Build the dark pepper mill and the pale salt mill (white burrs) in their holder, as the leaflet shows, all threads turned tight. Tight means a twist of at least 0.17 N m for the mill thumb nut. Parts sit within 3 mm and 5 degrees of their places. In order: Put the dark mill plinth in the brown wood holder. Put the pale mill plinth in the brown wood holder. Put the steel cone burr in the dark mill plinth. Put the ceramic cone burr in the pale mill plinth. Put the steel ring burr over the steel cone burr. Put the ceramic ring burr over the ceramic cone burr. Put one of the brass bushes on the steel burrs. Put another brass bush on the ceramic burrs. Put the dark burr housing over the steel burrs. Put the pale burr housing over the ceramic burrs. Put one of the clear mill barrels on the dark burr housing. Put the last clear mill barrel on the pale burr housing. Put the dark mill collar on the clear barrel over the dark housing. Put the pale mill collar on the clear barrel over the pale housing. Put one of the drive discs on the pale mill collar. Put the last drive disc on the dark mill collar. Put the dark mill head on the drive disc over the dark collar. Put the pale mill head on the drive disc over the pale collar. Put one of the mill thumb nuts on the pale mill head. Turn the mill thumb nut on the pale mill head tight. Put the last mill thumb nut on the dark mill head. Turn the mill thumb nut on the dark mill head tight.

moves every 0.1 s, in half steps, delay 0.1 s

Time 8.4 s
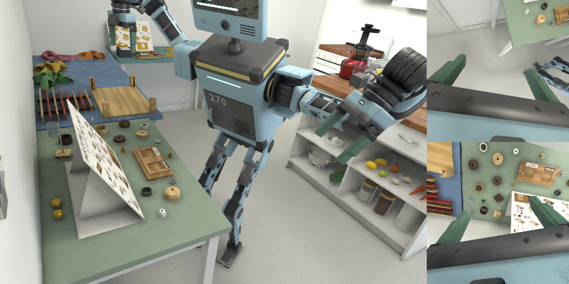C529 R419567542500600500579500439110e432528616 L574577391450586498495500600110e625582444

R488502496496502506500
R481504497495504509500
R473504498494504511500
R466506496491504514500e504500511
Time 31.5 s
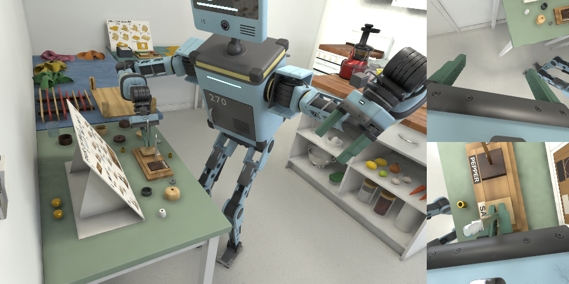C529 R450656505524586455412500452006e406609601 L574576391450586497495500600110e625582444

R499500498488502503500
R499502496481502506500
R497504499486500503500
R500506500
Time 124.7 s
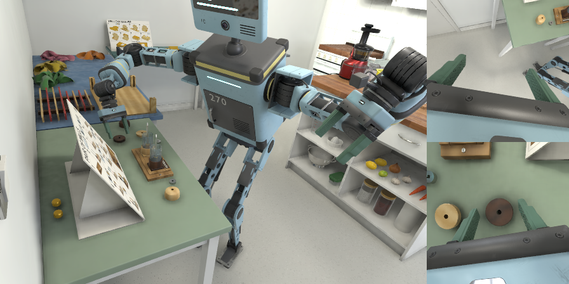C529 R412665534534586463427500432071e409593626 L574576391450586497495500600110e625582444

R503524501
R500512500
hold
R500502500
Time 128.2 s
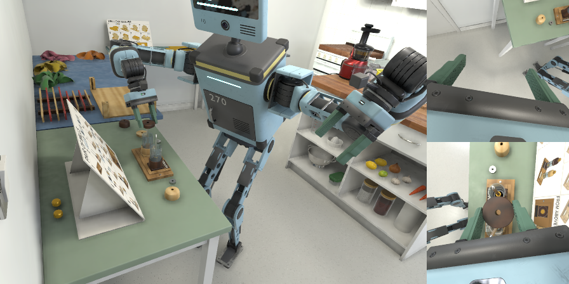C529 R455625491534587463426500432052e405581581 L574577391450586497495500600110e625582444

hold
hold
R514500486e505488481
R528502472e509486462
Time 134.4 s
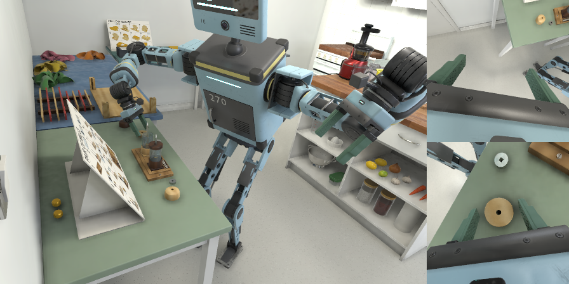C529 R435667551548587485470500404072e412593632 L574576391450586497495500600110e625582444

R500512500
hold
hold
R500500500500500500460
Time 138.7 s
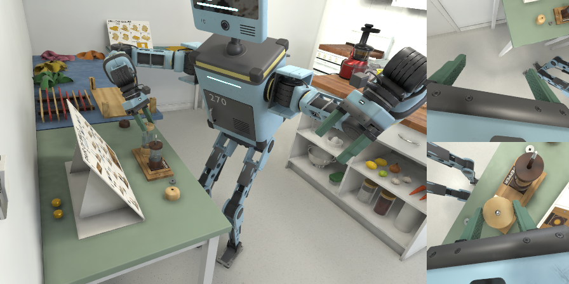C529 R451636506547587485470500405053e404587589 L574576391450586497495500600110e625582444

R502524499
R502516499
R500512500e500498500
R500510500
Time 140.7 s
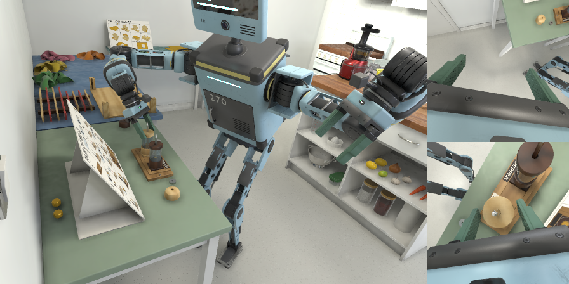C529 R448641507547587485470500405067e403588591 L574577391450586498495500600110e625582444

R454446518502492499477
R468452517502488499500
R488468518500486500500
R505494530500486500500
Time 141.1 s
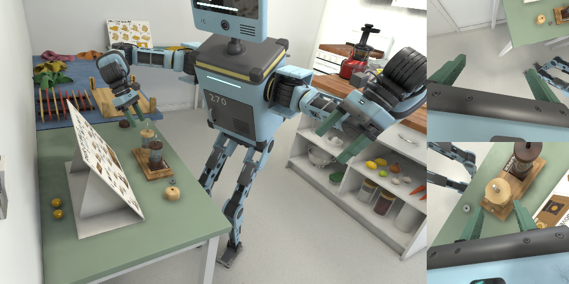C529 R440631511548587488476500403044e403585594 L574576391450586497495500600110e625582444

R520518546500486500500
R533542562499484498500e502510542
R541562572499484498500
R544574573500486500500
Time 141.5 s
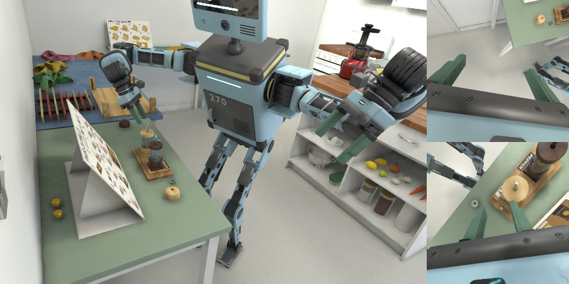C529 R445636522549587493487500401044e404588603 L574577391450586498495500600110e625582444

R545578570500486500500
R540576562502484499500
R533570550502484499500
R520560533499486498500
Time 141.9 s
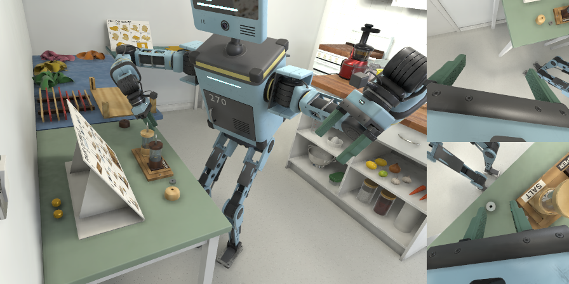C529 R453653536550587499498500400044e405594610 L574576391450586497495500600110e625582444

R512548519499490498500
R503528507500494500500
hold
hold
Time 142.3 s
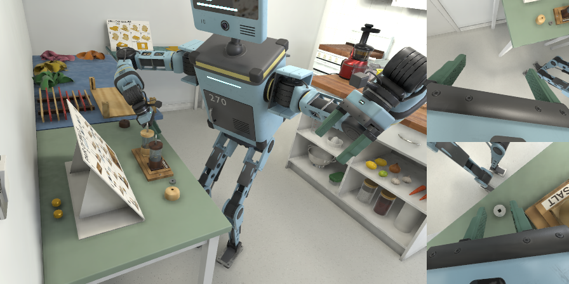C529 R456661539550586502505500400044e405596610 L574576391450586497495500600110e625582444

hold
hold
R503514501e500498494
R504528500
R504534500
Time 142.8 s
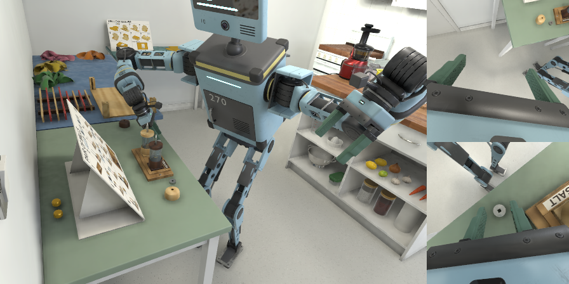C529 R456664539550587502505500400044e405596609 L574576391450586497495500600110e625582444

R503530501
R500520500
R500510500
R500504500
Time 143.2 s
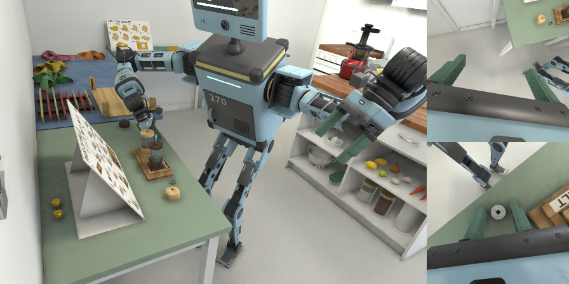C529 R456669540550587502505500400044e405598608 L574576391450586497495500600110e625582444

hold
hold
R500500500500500500460
R500500500500500500460
R500500500500500500460
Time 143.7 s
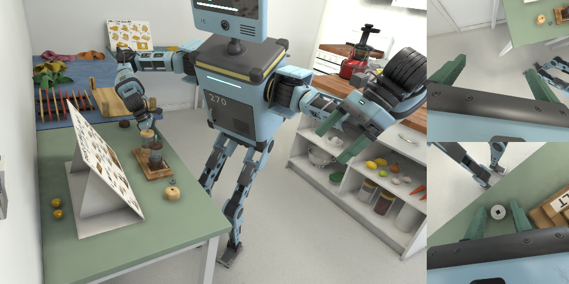C529 R456669540550587502505500400035e405598608 L574576391450586497495500600110e625582444

R500500500500500500472
hold
hold
R500474496
R498446490
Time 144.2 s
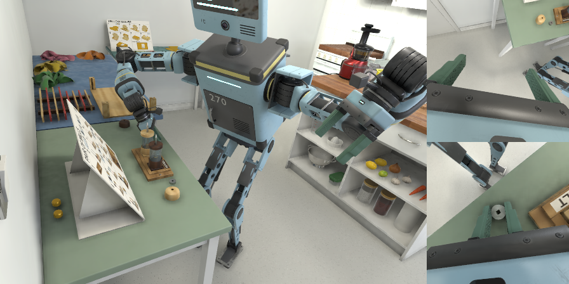C529 R456669540550587502505500400025e405598608 L574576391450586497495500600110e625582444

R492420480500498500500
R487402468500496500500
R485394461500494500500e494460468
R485396456500494500500e493456462
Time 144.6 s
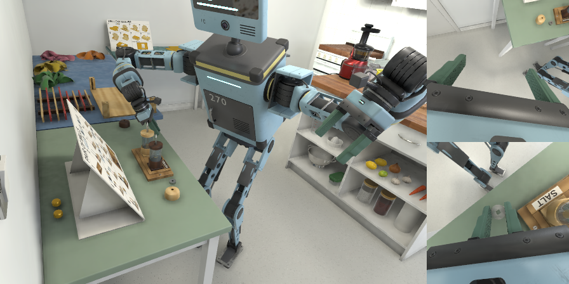C529 R454650534550587503507499400025e404591605 L574576391450586497495500600110e625582444

R485412456502494499500
R484428455502494499500
R483442451500494500500
R481456447500494500500
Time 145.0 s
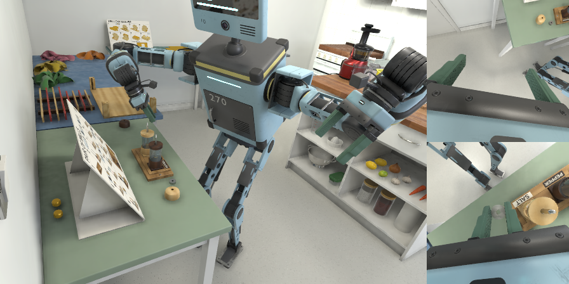C529 R451632525550587506511500401025e403585595 L574576391450586497495500600110e625582444

R480470443500496500500
R479480442500496500500
R480490443498496501500
R483498451498496501500e506492457
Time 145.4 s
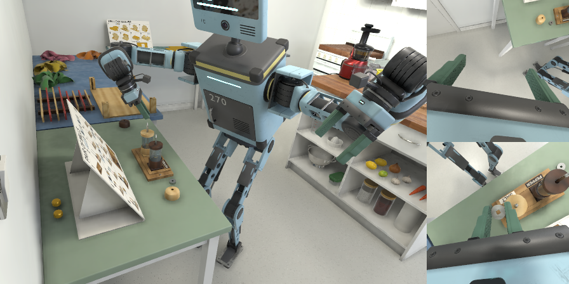C529 R447625513550586508515500401025e404583583 L574576391450586497495500600110e625582444

R489502472
hold
hold
hold
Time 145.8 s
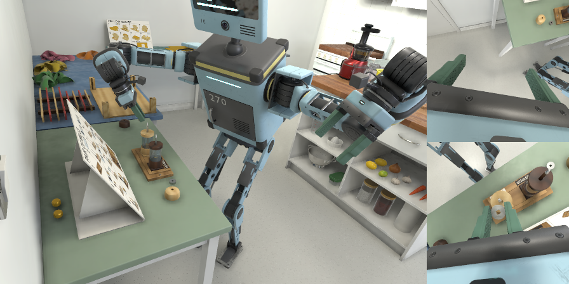C529 R445626508549587508516500401025e405583579 L574576391450586497495500600110e625582444

R519500499500498500500
R536502499
R532506498
R516510498
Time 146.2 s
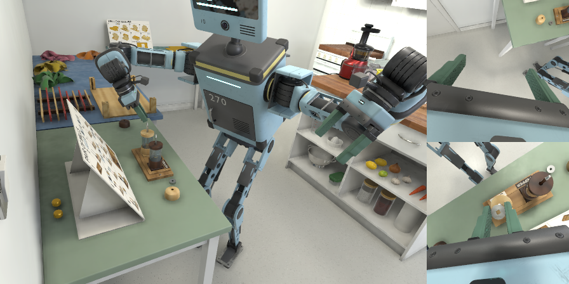C529 R450626508549587508517500402025e405583578 L574576391450586497495500600110e625582444

R504516500
R501522502
R500528500
R500532500
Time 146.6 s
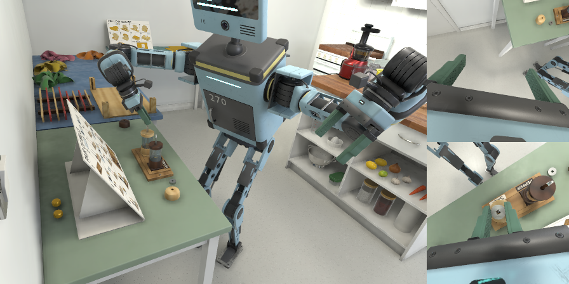C529 R451630507549587508517500401025e405585578 L574576391450586497495500600110e625582444

R500532500
R503530501
R503522501
R503516501
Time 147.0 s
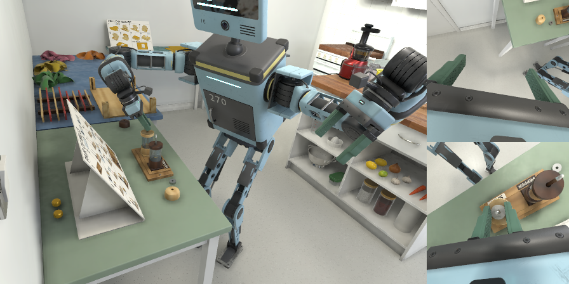C529 R451636507549587508517500401025e405588578 L574576391450586497495500600110e625582444

R500510500
R500508500500500500513
hold
hold
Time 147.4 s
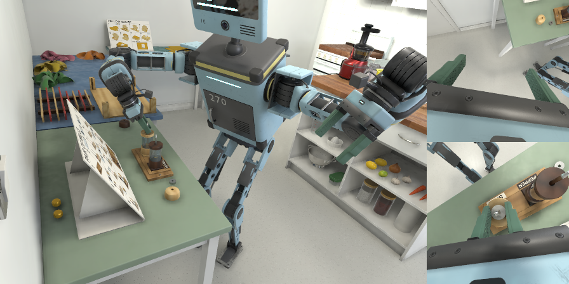C529 R451638507549587508517499401038e405589578 L574576391450586497495500600110e625582444

hold
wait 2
R487480494
R476460488500502500506e502476493
R479448478501512502500
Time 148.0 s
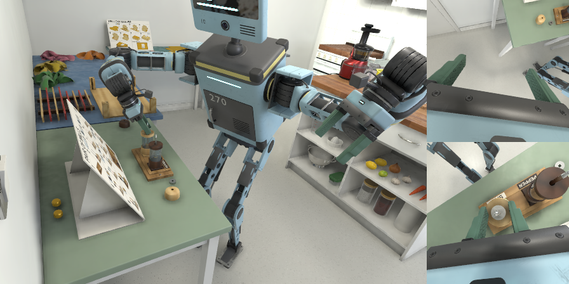C529 R449636507549587508517500401038e405586577 L574576391450586497495500600110e625582444

R489452472501522504500
R504462462500536506500
R519472451499548509500
R538484444499554509500
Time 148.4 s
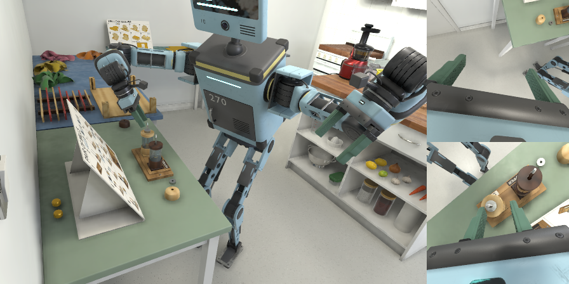C529 R448626500547588498496500400044e406581575 L574576391450586497495500600110e625582444

R551496439501556508500
R565506431501556508500e519470450
R577510424501556508500
R576514427503556507500
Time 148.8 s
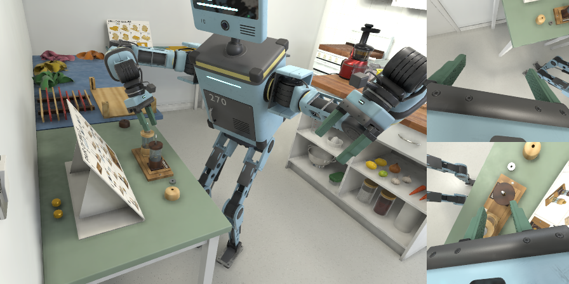C529 R460626486538591482457500410044e410576565 L574576391450586497495500600110e625581445

R569522436505554507500
R556524446503556507500
R544530454503556507500e540474439
R537540464504556505500e541480445
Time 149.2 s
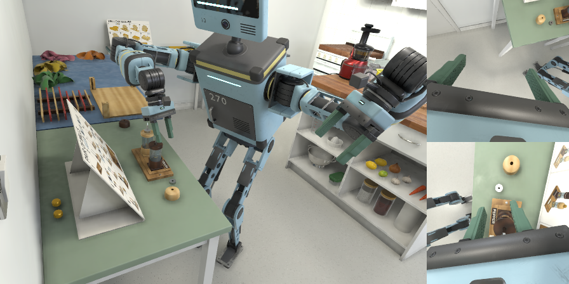C529 R475630473524593472424500435044e419571550 L574577391450586497495500600110e625582444

R531550469506556504500e543490444
R521560477506556504500
R515570483506556504500
R507582491507556502500
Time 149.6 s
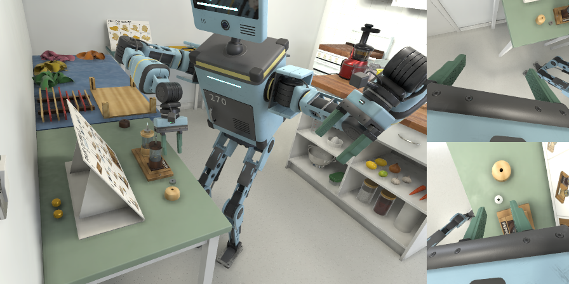C529 R481642467509595470405500470044e427571538 L574576391450586497495500600110e625582444

R500586496505554502500
R498578501505546502500
R499558503504538500500
R499532503502522499500e514512486
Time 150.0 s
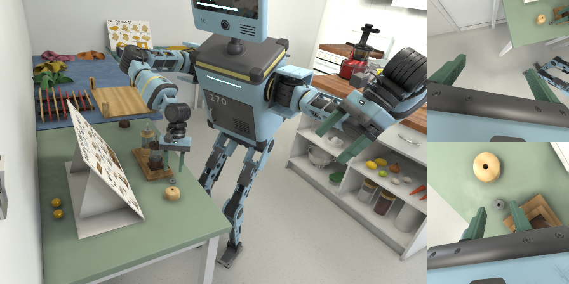C529 R481659466498596473400500506044e433579532 L574576391450586497495500600110e625582444

R498512501500508500500
hold
R500498500
hold
hold
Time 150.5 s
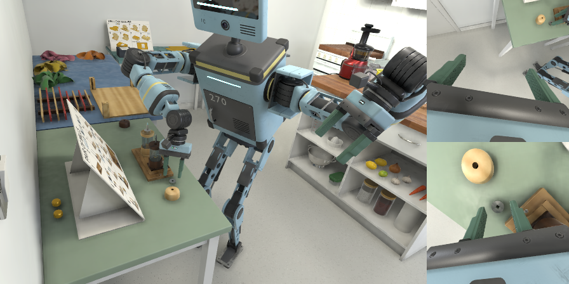C529 R481662466497597474401500513044e433579531 L574576391450586497495500600110e625582444

R502514499
R502528499
R502534499
R502530499
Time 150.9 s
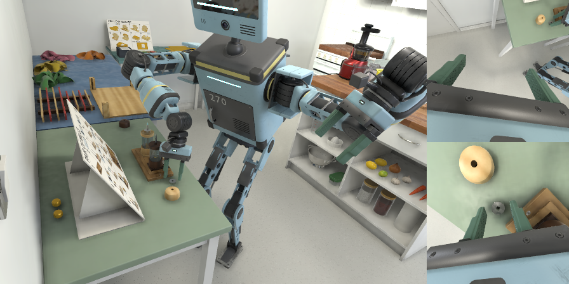C529 R481666466497597474401500513044e434582530 L574576391450586497495500600110e625582444

R502520499
R502512499
hold
hold
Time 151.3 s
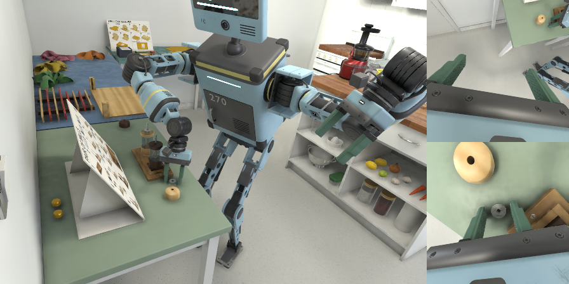C529 R482669466497597474401500513044e435584530 L574576391450586497495500600110e625582444

R500500500500500500460
R500500500500500500460
R498500501500500500461
hold
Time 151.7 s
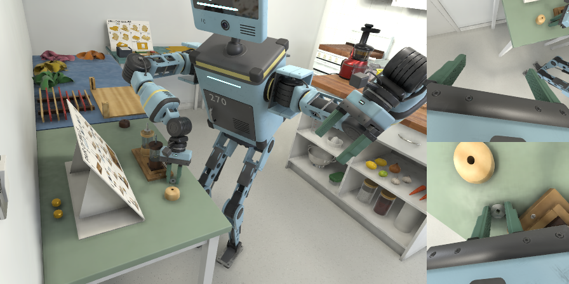C529 R482669466497597474401500513025e434584530 L574576391450586497495500600110e625582444

R500500500
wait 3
R500476500
R499448503500502500500
R494418507500504500500
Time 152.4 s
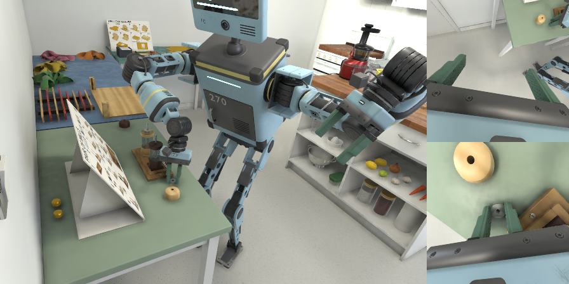C529 R482666466497596474401500513025e434581531 L574577391450586498495500600110e625582444

R490398513502506499500e487434522
R485390517502508499500
R484392519500510500500
R481406523500510500500
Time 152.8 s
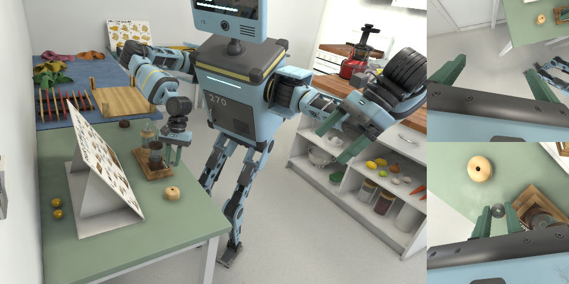C529 R479645469496597474402500518025e430567537 L574576391450586497495500600110e625582444

R479426528500510500500
R476446531501510502500
R471458535501510502500
R466470544502508499500e473476547
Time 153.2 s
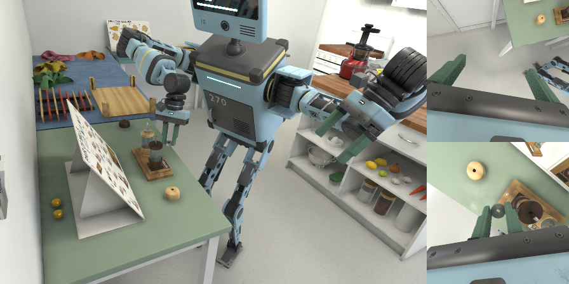C529 R474630475493596475403500525025e426559545 L574576391450586497495500600110e625582444

R462480550502508499500
R463490549500508500500
R469500542500508500500
R481500523
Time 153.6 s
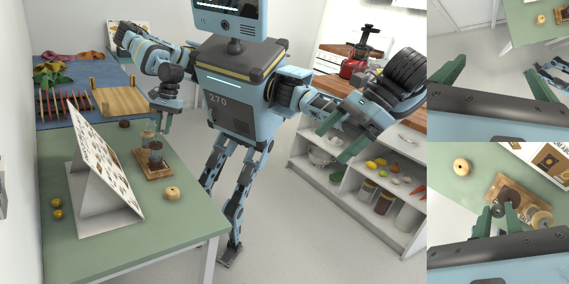C529 R467626485492596475405500531025e419557556 L574576391450586498495500600110e625582444

R494500507
hold
hold
R489502489
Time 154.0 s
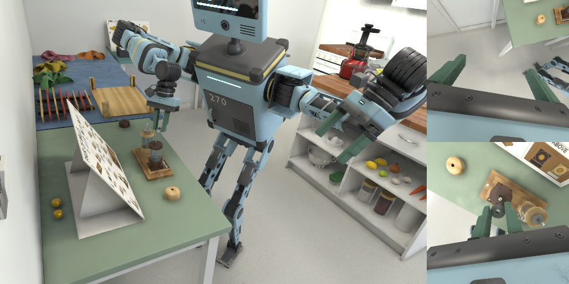C529 R465626487492597475405500532025e419557557 L574577391450586498495500600110e625582444

R482502481
R484506482
R493510492
R499516498
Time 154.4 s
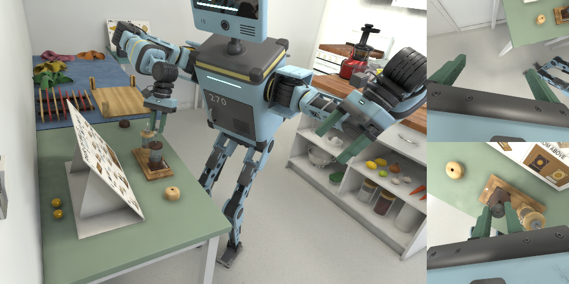C529 R462627484492597476405500532025e419559556 L574576391450586497495500600110e625582444

R500522500
R500528500
R500532500e503510490
R499532498
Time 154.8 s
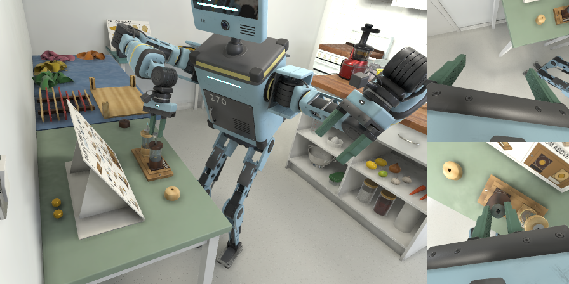C529 R462632484492597475405500532025e418561555 L574576391450586497495500600110e625582444

R499528498
R498522501
R498516501
R500512500
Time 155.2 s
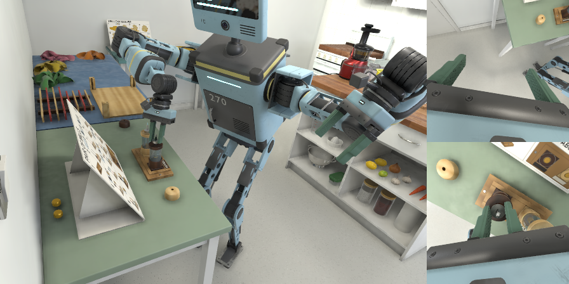C529 R462638484492597475405500532025e418564554 L574576391450586497495500600110e625582444

R499508498500502500513
hold
hold
hold
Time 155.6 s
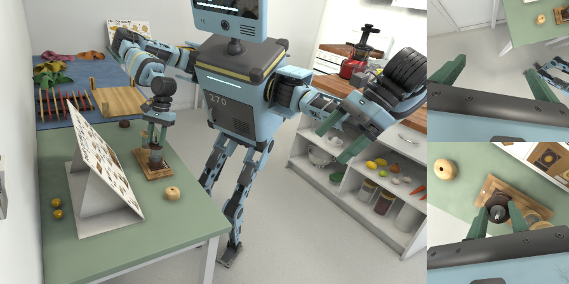C529 R462639484491597476406500533038e418564553 L574576391450586497495500600110e625582444

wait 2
R501482514
R503464529500498500533
R498460539498496501500
R490468545498494501500
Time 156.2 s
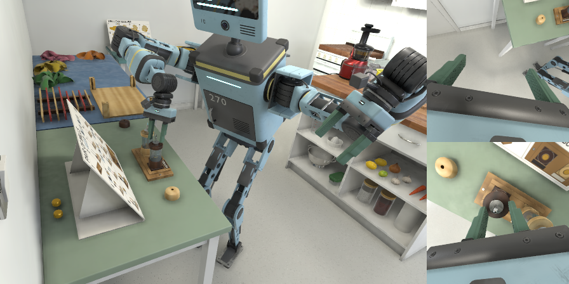C529 R462634488492596475405500532048e416561558 L574576391450586498495500600110e625582444

R481478550496490501500e477488561
R475488555494486502500e471496574
R467502563494484500500e469510585
R458512568494484500500e466522599
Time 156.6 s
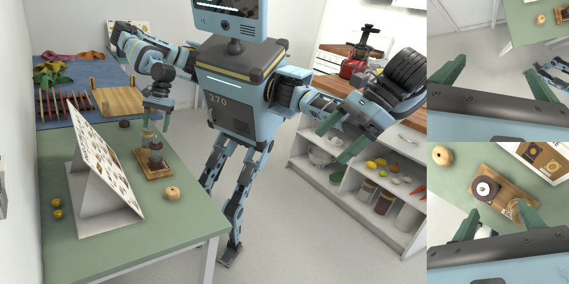C529 R458630499493595471403500524071e411561574 L574576391450586498495500600110e625582444

R449522578494484500500e467536618
R440528586494484500500e477546636
R434536595494484500500
R434534595492484501500
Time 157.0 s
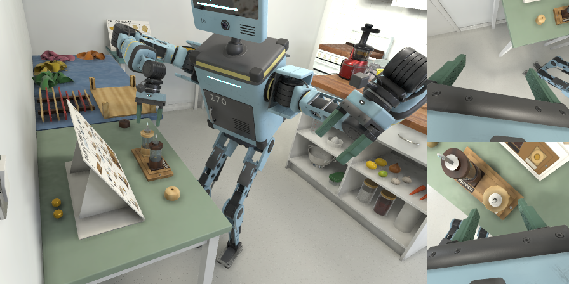C529 R446635516496594465401500512071e405571603 L574577391450586498495500600110e625582444

R435536597494484500500
R435536597494484500500
R433536597493484498500
R433536597493484498500
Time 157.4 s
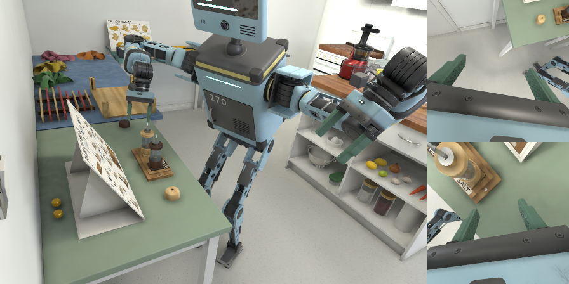C529 R431643537500591459400500500071e415588638 L574576391450586498495500600110e625582444

R433536597493482498500e594566611
R432536596493482498500e592558591
R435534590493482498500e581544569
R441532586493484498500e567530549
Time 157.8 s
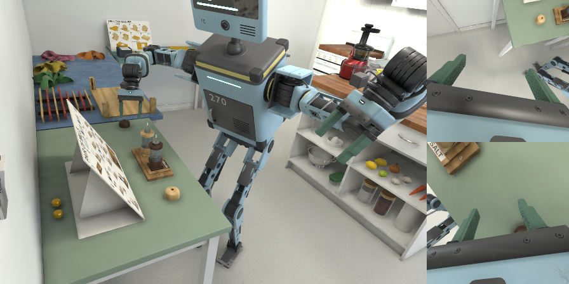C529 R416650558506589454401501488071e435600659 L574576391450586497495500600110e625582444

R454526568494486500500e546520529
R467518547496488500500e528516517
R482508524498492501500e511506506
R495504509
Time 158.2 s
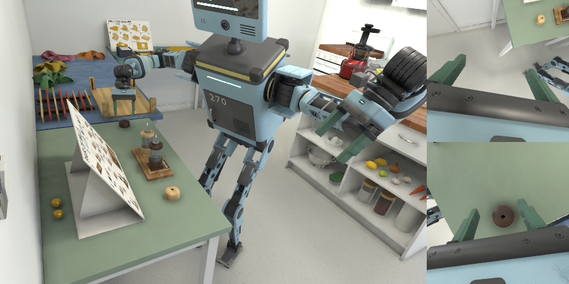C529 R407655571511587451402500479071e442604663 L574576391450586497495500600110e625582444

hold
R500500500500500500500
hold
hold
